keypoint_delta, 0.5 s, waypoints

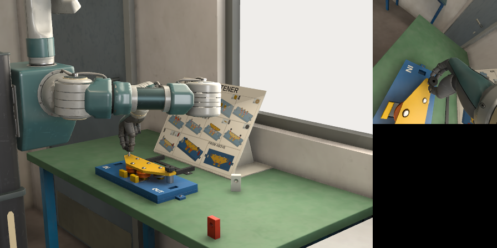R -206 506 1810, 0 100 0, -48 0 88, 23, tips 14 27 124, 24 65 126, 6 65 125, -10 43 56, -22 42 51. Base. Camera 602, 0 23 97, 100 2 0

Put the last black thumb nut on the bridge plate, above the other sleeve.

R500513500493500514507500488t501516496i498489497m500495499r500500500l500500500
